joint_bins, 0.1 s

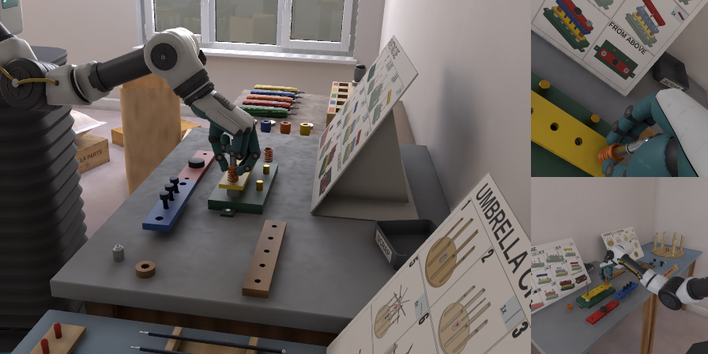R joints 45 23 70 18 -76 1, 632 -431 878, -1 0 -100, 99 -17 -1, 14, tips 16 33 124, 23 61 125, 6 62 125, -10 40 60, -21 40 55. Torso joints 307. Base. Camera 675 -1300 1232, 2 92 -40, 100 -1 3

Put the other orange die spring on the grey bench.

129 129 129 128 126 128 0 128 128 128 128 128 128 128 128 128 128 128 128 128 128 128 128 128 128 128
